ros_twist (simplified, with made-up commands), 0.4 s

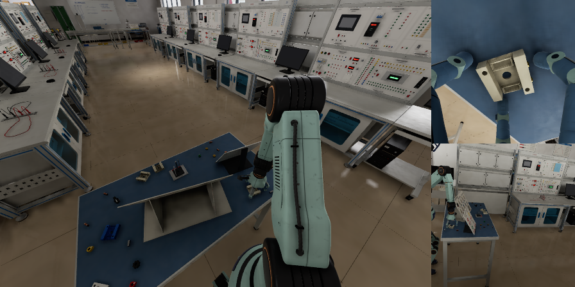R 268 -243 15, 0 0 -100, 43 -90 0, 83, tips 0 -50 147, 43 25 147, -43 25 147. Base. Camera 41 164 748, 61 -41 -68, -56 -83 0

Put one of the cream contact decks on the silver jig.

twist: {linear: {x: 0.000, y: 0.000, z: 0.000}, angular: {x: 0.00, y: 0.00, z: 0.00}}
gripper: {position: 0.074}
thumb: {thumb_x: 0.000, thumb_y: 0.012, thumb_z: 0.000}
index: {index_x: -0.010, index_y: -0.005, index_z: 0.000}
middle: {middle_x: 0.011, middle_y: -0.005, middle_z: 0.000}
cmd_vel: {linear: {x: 0.000, y: 0.000}, angular: {z: 0.000}}
